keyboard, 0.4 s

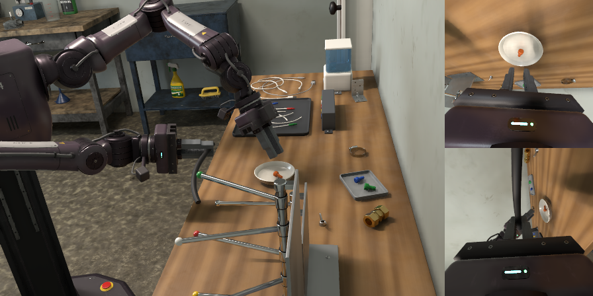R -87 476 960, 99 13 4, -13 98 13, 11. L 71 536 1029, 38 86 -35, 60 6 80, 20. Camera 612, -5 44 89, 99 11 0

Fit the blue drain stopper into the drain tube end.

R> d1 x11 L> d20 r8 s8 q7 j1
